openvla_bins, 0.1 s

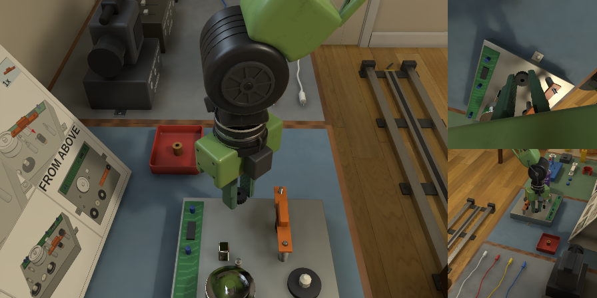R 22 75 599, 1 70 71, 76 -47 45, 23. Base. Camera 540, -1 -70 -71

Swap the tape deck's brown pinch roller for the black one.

130 123 123 128 118 118 0 128 128 128
